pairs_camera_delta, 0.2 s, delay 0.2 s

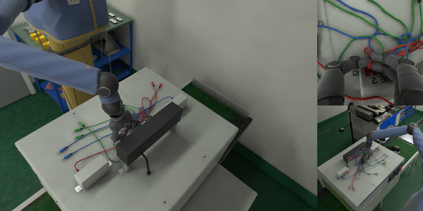R -153 135 1025, 8 52 85, 67 -66 34, 2, tips 0 -13 159, 15 10 161, -15 14 161. Base. Camera 887, 9 -66 -74

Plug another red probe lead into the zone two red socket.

position x=+9 y=+6 z=-6 rotation rx=+0.2 ry=+0.2 rz=+0.1 grip=-1 thumb thumb_x=+0 thumb_y=+21 thumb_z=-15 index index_x=+0 index_y=-17 index_z=-12 middle middle_x=+0 middle_y=-19 middle_z=-11 | base forward=+0 left=+0 turn_left=+0.0
